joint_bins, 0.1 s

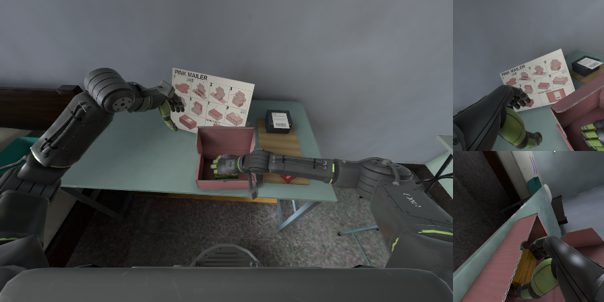R joints 57 32 -91 101 41 -35 -13, 453 0 826, 43 0 -90, 4 100 2, 73, tips 15 3 125, 21 92 126, 4 92 125, -13 88 122, -28 90 109. L joints 53 45 -39 120 49 -85 52, 505 162 1079, 10 -22 -97, -99 7 -12, 64, tips 15 -7 124, 21 -86 125, 4 -87 125, -13 -87 122, -27 -88 110. Torso joints 473. Base. Head 0 53. Camera 99 1 1434, 60 0 -80, 0 -100 0

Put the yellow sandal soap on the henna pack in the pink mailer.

127 128 128 127 127 129 128 154 128 128 128 128 128 128 128 128 128 128 128 128 128 128 128 128 128 128 128 128 128 128 173 128 128 128 128 128 128 128 128 128 128 128 128 128 128 128 128 128 128 128 128 128
